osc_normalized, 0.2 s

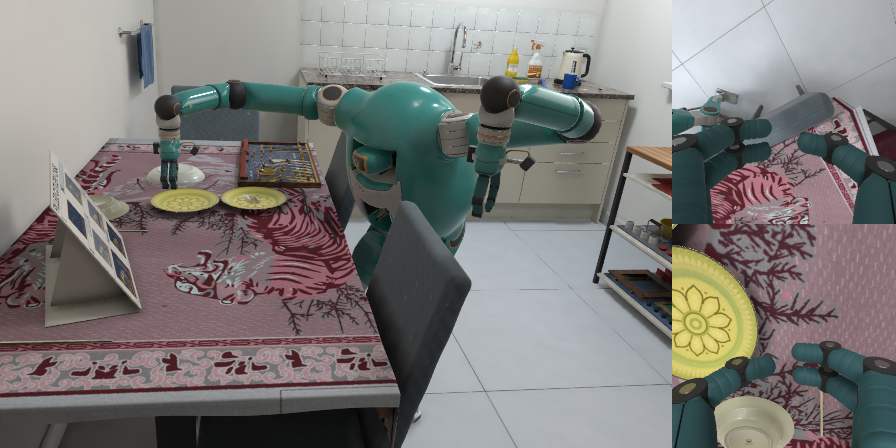R 555 -419 116, 0 -1 -100, 65 76 -1, 13, tips 0 -16 130, 12 14 131, -12 15 131. L 402 498 288, 0 0 -100, 94 34 0, 21, tips 0 20 130, 12 -18 130, -12 -18 130. Base. Camera 1381 1021 690, -67 -63 -38, -70 71 6

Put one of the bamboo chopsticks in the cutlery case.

[0.000, 0.000, 0.000, 0.000, 0.000, 0.000, 0.79, 0.000, 0.000, 0.000, 0.000, 0.000, 0.000, 0.000, 0.000, 0.000, 0.000, 0.000, 0.000, 0.000, 0.000, 0.000, 0.66, 0.000, 0.000, 0.000, 0.000, 0.000, 0.000, 0.000, 0.000, 0.000, 0.057, 0.031, 0.106]
